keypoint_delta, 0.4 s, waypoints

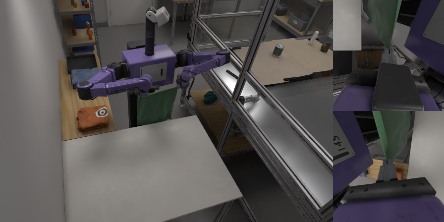R -96 1051 1190, -19 89 42, 35 46 -82, 2. L 164 1039 1301, -18 89 41, -36 -45 82, 2. Base. Camera 1329, 5 70 71, 100 -7 0

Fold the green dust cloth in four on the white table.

R503504487506509487503503493 L503505486508506491504501498 B500500500
